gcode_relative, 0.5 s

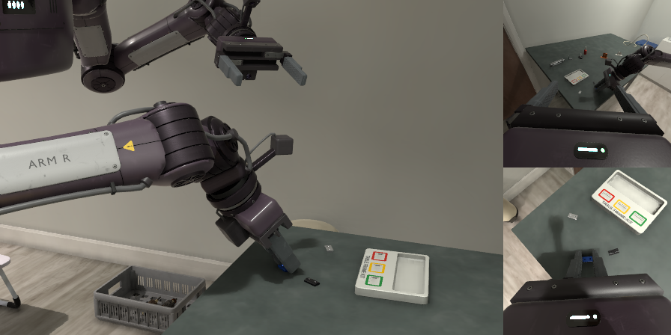R 495 5 17, 42 38 -82, 67 -74 0, 20. L 426 219 247, 57 -74 -36, -78 -63 5, 110. Camera 625 -707 345, -23 94 -26, 97 24 0

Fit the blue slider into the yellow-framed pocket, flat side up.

T1 G91 G1 X8.4 Y-0.1 Z16.0 A-0.1 B0.1 C-3.2 S13.9
